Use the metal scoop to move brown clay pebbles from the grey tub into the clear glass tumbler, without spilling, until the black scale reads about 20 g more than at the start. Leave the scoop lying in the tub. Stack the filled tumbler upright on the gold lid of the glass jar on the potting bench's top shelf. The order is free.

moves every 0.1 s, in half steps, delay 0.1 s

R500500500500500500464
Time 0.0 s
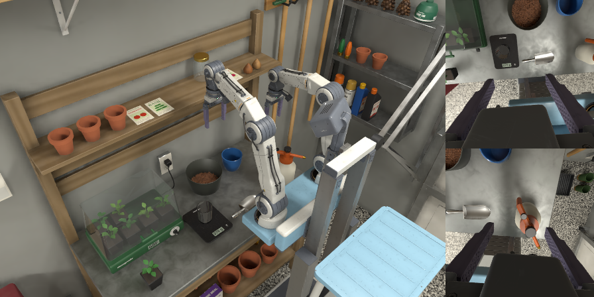C541 R556778631500600500576500565080e603707575 L486740571500600500576500565080e528709521

R497506495499504498500
R492516488495508496500
R485530474492516488500
R478546462491524482500
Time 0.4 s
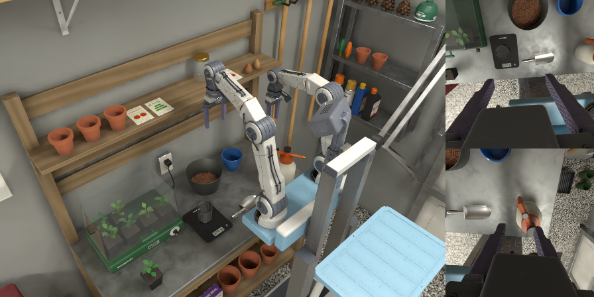C541 R555781629503600498579499561044e602707577 L486740571500600500576500565080e528709521

R475556450490530476500
R473562447491532473500
R475562446493534472500
R475562443496534471500
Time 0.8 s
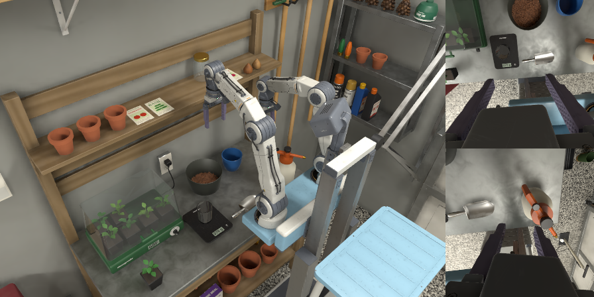C541 R550791620517598490588489546044e593710581 L486740571500600500576500565080e528709521

R477562442501532470500
R475562443505532470500
R475562443510532470500
R475560443514530470500
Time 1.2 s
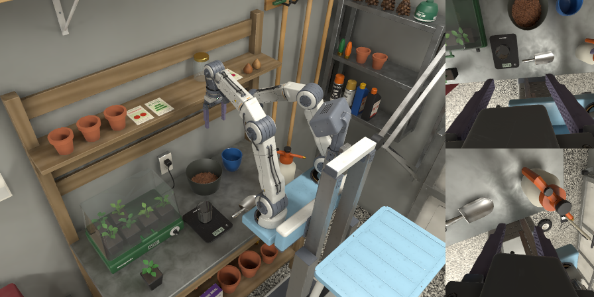C541 R546803610533593487592471527044e582714583 L486740571500600500576500565080e528709521

R475560443517530471500
R476562445520528474500
R475564446524528477500
R473564447528526479500
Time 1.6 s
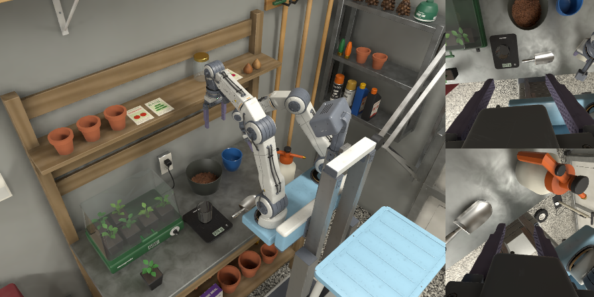C541 R541814600547588491588453506044e570721582 L486740571500600500576500565080e528709521

R472564445531526482500
R473564447535524485500
R472564449537524488500
R470564450537522493500
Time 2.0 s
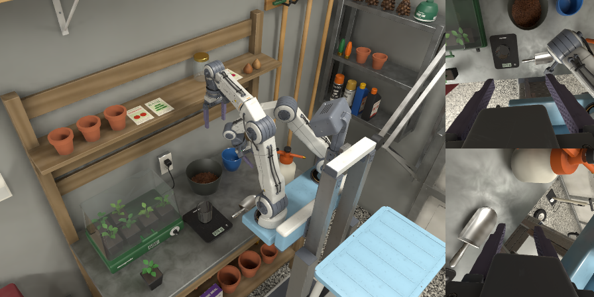C541 R537824592555583499582445486044e561726578 L486740571500600500576500565080e528709521

R470564450538522496500
R468564451540520500500
R468564451539520502500
R467564454539520507500
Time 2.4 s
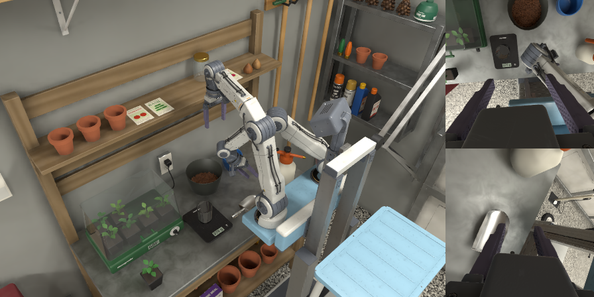C541 R530837582559580513577450460044e548738569 L486740571500600500576500565080e528709521

R467564454539518511500
R467564454539516514500
R467564454538516517500
R467564452537516519500
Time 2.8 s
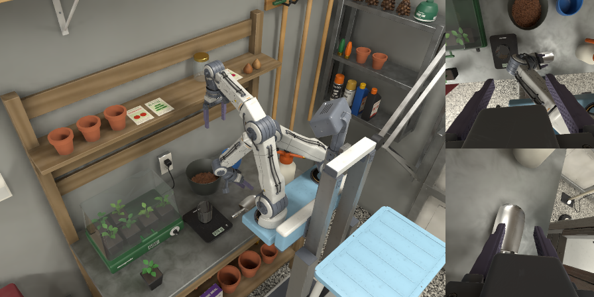C541 R524848574555579527574468441044e542747560 L486740571500600500576500565080e528709521

R467562449536514522500
R468560447535512525500
R473552451530510523500
R480542461522508520500
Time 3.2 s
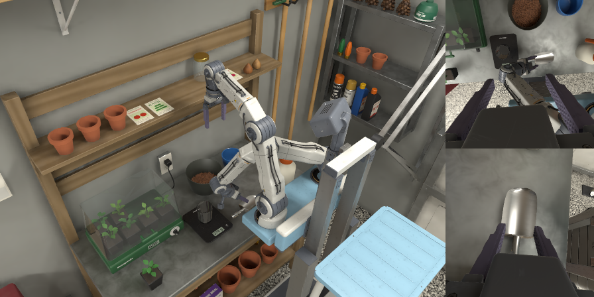C541 R518859565547579540572492431044e539756549 L486740571500600500576500565080e528709521

R487526475514504513500
R494512488
hold
hold
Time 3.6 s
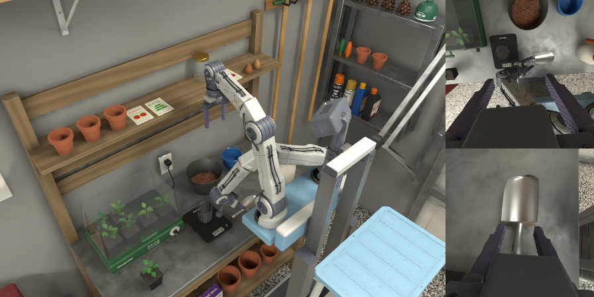C541 R517862561543579544571500430044e538759545 L486740571500600500576500565080e528709521

R500502500
R504512503503500496500
R505528504507502492500
R509548509513502486500
R510560511518502482500
